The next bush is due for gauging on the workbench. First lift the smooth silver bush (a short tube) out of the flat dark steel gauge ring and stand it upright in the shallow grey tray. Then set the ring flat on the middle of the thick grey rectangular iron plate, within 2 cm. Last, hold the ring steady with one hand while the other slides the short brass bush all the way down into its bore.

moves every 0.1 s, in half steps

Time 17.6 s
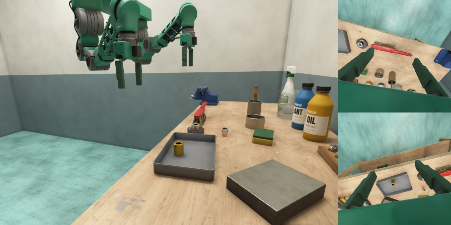C514 R468518412500600500537500593104e414491481 L528501487500600500537500593104e477464562

hold
B501498500
B504492500
B508483500
B512475500
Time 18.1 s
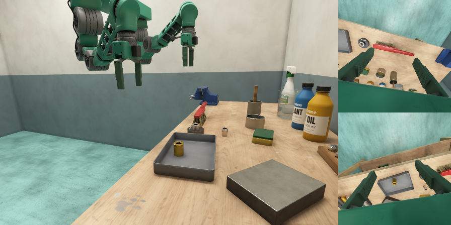C514 R468518407500600500537500593104e414491477 L529501482500600500537500593104e477465558

B516468499
B520461499
B523454499
B525449500
B527446500
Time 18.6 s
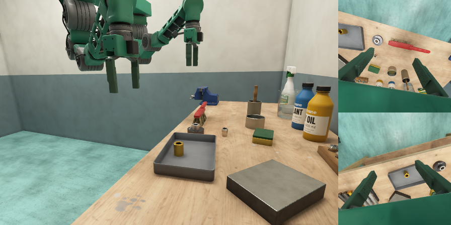C514 R470518380500600500537500593104e416491453 L531501455500600500538500593104e479464533

B529442499
B530439499
B531438499
B531439499
B530439499
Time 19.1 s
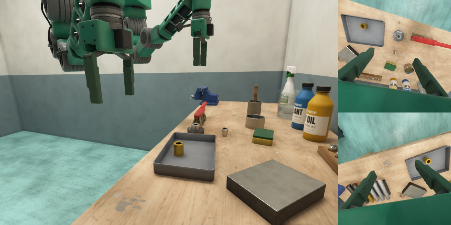C514 R473518343500600500538500593104e419491416 L533501418500600500538500593104e482464496

B529441500
B527446500
B525450499
B523455499
B519461500
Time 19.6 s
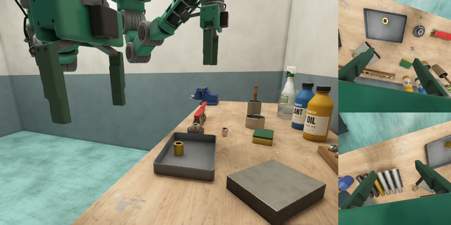C514 R475518311500600500538500592104e421491383 L536501386500600500538500592104e484464463

B516467500
B512475500
B509483499
B505491500
hold
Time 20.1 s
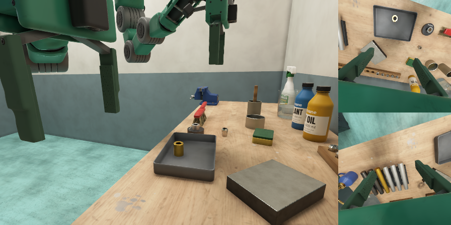C514 R476518300500600500538500592104e422491369 L536501374500600500538500592104e485464450

hold
hold
hold
hold
hold
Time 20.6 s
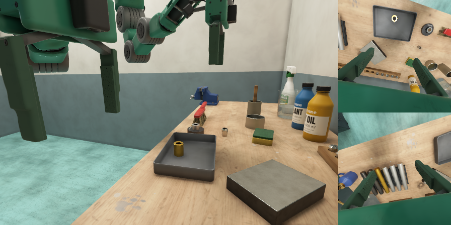C514 R476518300500600500538500592104e422491370 L536501375500600500538500592104e485464450

R510500524499498498460 L504502526496502495484
R521500550499496498460 L509506552495504491500
R530502577499496498460 L512510580494506487500
R535502585499496496500 L515508590492506484500
R538502595501494496460 L516508598490506482500
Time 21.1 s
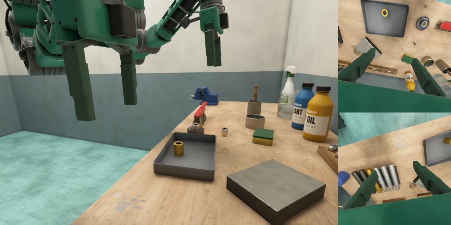C514 R482518315503600499535500594089e419493376 L539502391510599493542502591093e480473462

R541504604501494496460 L515510607490506482500
R545502609500494494462 L516510613490508482500
R546502611498492494500 L518510616491508480500
R545502609501492496500 L518512616491508480500
R547500609501494496500 L518512616491508480500
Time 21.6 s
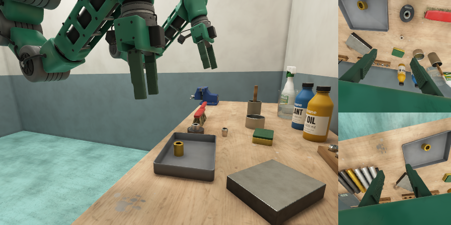C514 R493519343507600498529500596050e413498382 L543505419526595483549503587088e467490482

R545500609501494496500e489506506 L520510616489508480500
R546502611500494494500 L519510614489508480500
R545502609500492494500 L516510613489506480500
R547500611500492494500e506496498 L517508614489506480500
R547500611501494496500 L517508614489508480500
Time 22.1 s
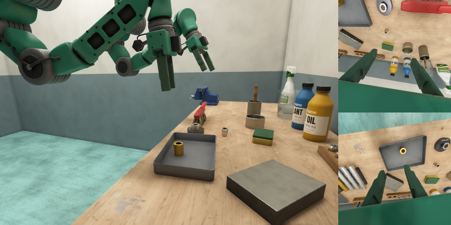C514 R504519371511599498524500597047e413500382 L547507448540587471555503584088e448500495

R545502609501494496500e522492501 L515508613491508480500
R546502607500494494500 L516508604491506480500
R545500609500492494500 L515506594492506482500
R547500611500492494500 L511506577494504487500
R547500611500494494500 L510504554495502491500
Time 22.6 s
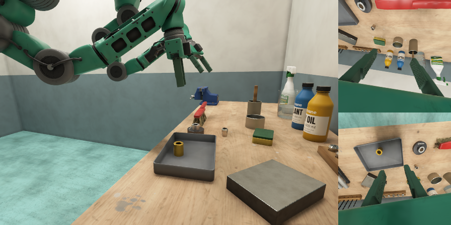C514 R515520399515599497518500598047e422500384 L550508471551578462560500580088e436505491

R547500609500494494500e548496524 L508500529
R547500609500492494500 L504500511
R542502602501492496500 L499502503
R539502590501494496500
R532500570501496496500 Le513524502
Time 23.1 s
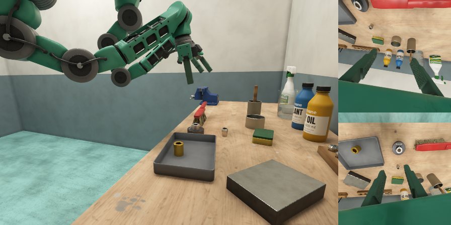C514 R526520424519598498513500599047e434499391 L551509474551577462560500580088e440513490

R523500549 Le513524502
R513500525499498498500e513498508 Le513520502
hold
hold
R502498499
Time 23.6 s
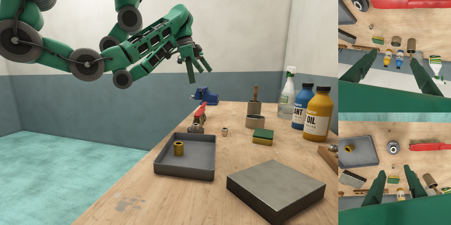C514 R528520429520598497512500599047e438499394 L551509474551577462560500580088e442516490

hold
hold
L500502500
R499508498 L500510500e497508499
R500522500e497524499 L500524500e497522499
R500540500e497538499 L500538500e500540500
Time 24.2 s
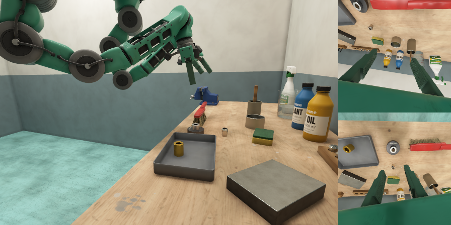C514 R528522429520598497512500599047e438501394 L551511474551577462560500580088e442517490

R500550500e500552500 L500550500e502554499
R500560500e497558499 L500558500e496556499
R500562500e497560499 L500562500e491554499
R498556501e497554499 L497556499e494550500
R500550500e497550499 L500550500e498550501
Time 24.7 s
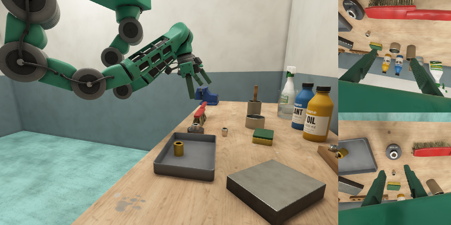C514 R528536429520598497512500599047e437514394 L551525474551577462560500580088e441530490

R500546500e500548500 L500546500e500548500
R500548500e500548500 L500548500e500548500
R500546500e500548500 L500548500e500548500
R500548500e500548500 L500548500e500548500
R500542500e500544500 L500542500e504548501
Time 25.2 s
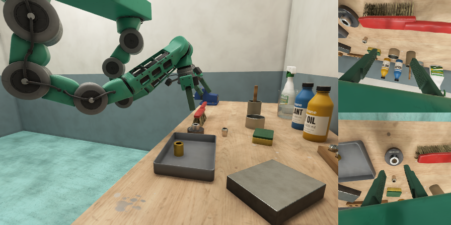C514 R528548429520598497512500599047e437526394 L551537474551577462560500580088e441542490

R500532500e503538501 L500530500e509544501
L500514500e506526500
hold
R502500499
R500504500
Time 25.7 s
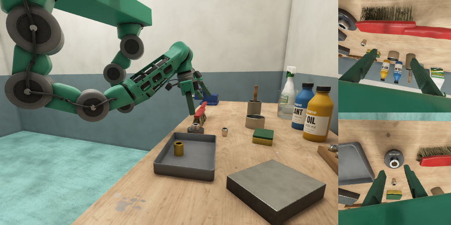C514 R528552429520598497512500599047e438531394 L551541474551577462560500580088e442548490

hold
hold
R506524498
R513548496
R515562495
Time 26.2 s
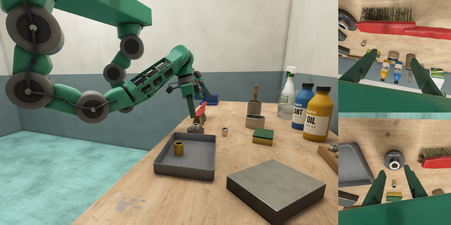C514 R529557429520598497512500599047e438533394 L551541474551577462560500580088e442548490

R516558497501500497500
R512550498
R508542497
R504524499
hold
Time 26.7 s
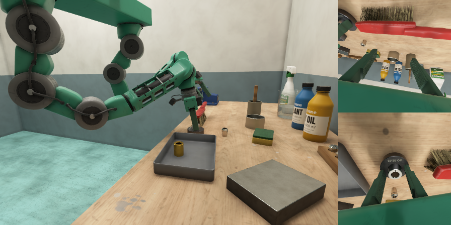C514 R532568428521598498512500599047e437538393 L551541474551577462560500580088e442548490

hold
hold
R500500500500500500473
hold
hold
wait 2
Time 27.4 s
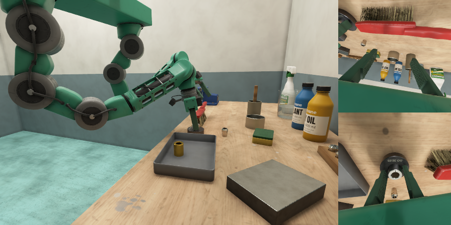C514 R532568428521598498512500599035e437538393 L551541474551577462560500580088e442548490

hold
hold
hold
hold
hold
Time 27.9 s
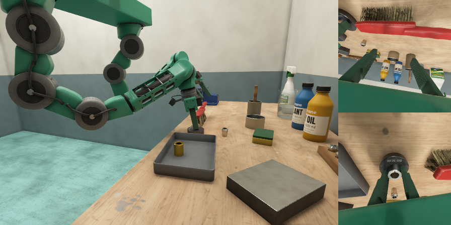C514 R532568428521598498512500599030e437538393 L551541474551577462560500580088e442548490

R500496500
R500482500
R500466500
R500452500
R501448496
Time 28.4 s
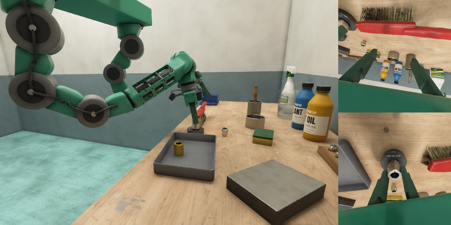C514 R532561428521598498512500599030e438536394 L551541474551577462560500580088e442548490

R499440477
R494440451e498472488 Le500502500
R490462419e485484475
R486488395e472496467 Le500502500
R484504383499502503500e470506466
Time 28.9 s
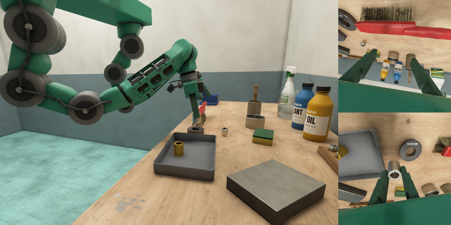C514 R530552410521598498512499599030e436532390 L551541474551577461560500580088e442548490

R485504385e469502470 Le500502500
R487506392
R489510405
R492520431
R496526461
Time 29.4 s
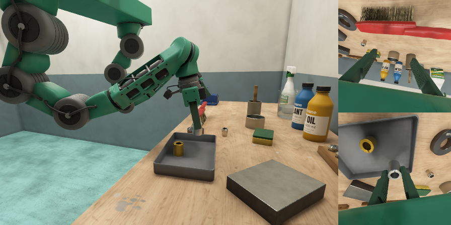C514 R527555388520598498512500599030e429534384 L551541474551577461560500580088e443548490

R497520486
hold
hold
hold
R500522500 L487500481
R500544500 L474502460
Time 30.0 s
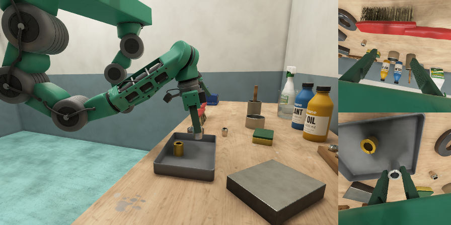C514 R527558387520598497513500599030e428535383 L550541473551577462560500580088e442548490

R499550498500498500500 L458506438500502500500
R499538498 L450506426
R502526499 L446504419
R501522502 L444504413
L441504412
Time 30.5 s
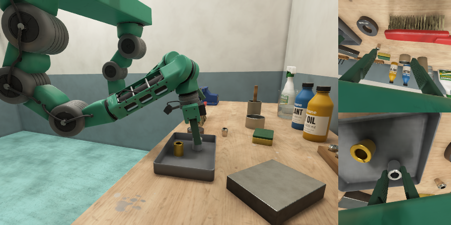C514 R527567386520598497512500599030e426539383 L538542454551577462560500580088e430546499

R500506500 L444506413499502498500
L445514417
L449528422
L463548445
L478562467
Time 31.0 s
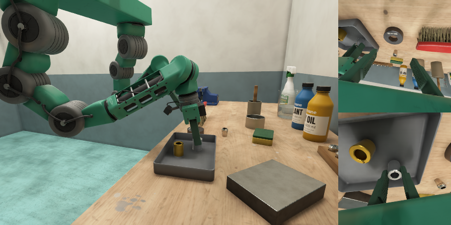C514 R527567386521598498512500599030e426539383 L525548435552576462560499580088e431545515

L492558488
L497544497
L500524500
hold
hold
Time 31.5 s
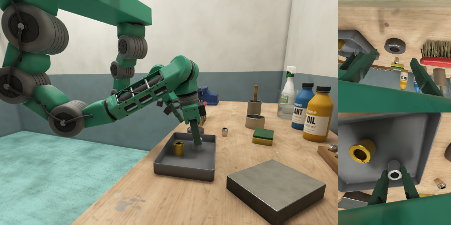C514 R527567386521598497512500599030e426539383 L524557433552576461561500580088e429543519

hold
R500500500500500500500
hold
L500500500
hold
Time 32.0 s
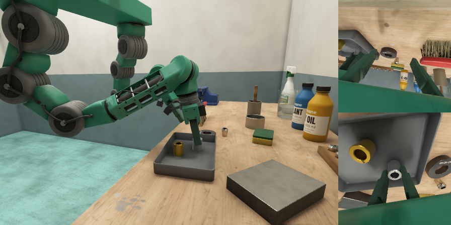C514 R527567386521598497512500599030e426539383 L524557433551576461561500579088e429543519

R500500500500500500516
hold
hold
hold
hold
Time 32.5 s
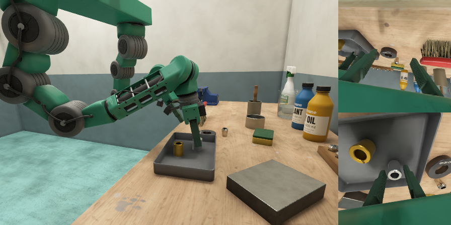C514 R527567386521598497512500599046e426539383 L524557433551576461561500579088e429543519

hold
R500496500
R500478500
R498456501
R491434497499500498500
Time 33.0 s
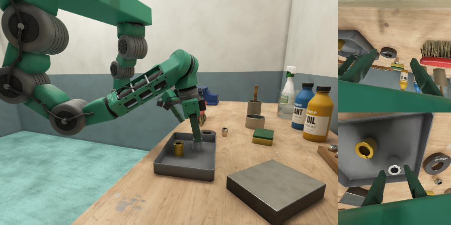C514 R527561386521598498512500599046e427538383 L524557433551576461561500579088e429543519

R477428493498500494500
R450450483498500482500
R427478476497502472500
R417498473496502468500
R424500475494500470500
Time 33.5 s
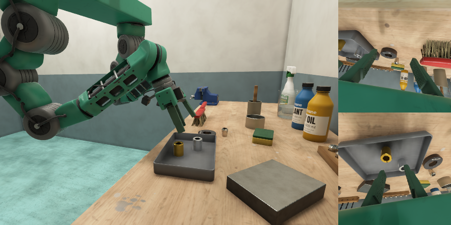C514 R512553381540591495512500599046e408541382 L524558433551577461561500579088e429544519

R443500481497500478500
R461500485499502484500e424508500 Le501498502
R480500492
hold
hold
